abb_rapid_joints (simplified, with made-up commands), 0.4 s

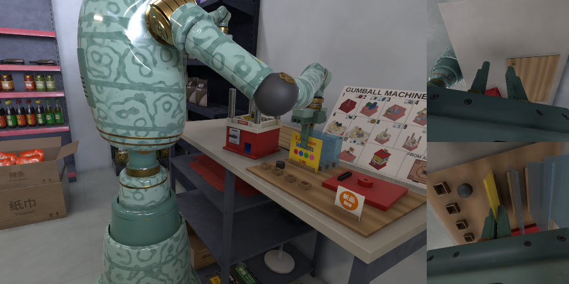R joints 39 49 -37 99 100 -123 -20, 455 -341 911, 0 0 -100, 100 5 0, 2. L joints 111 52 -88 84 147 -133 -25, 507 339 1186, 0 0 -100, 95 -30 0, 30. Torso joints 377. Base. Camera -174 -877 1143, 45 84 -29, 88 -47 3
T_ROB_R: MoveAbsJ [39.3,48.9,-36.6,98.6,100.3,-122.8,-20.0], v10, fine, tool0;
T_ROB_R: g_MoveTo 2.1;
T_ROB_L: MoveAbsJ [110.8,51.7,-88.2,84.1,147.4,-132.9,-24.7], v10, fine, tool0;
T_ROB_L: g_MoveTo 29.8;
Set_torso [377.2];
Set_base [0.0,0.0,0.0];

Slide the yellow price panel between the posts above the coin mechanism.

T_ROB_R: MoveAbsJ [46.7,54.7,-37.3,105.0,112.3,-127.3,-14.7], v200, fine, tool0;
T_ROB_R: g_MoveTo 0.3;
Set_base [0.1,0.0,0.0];
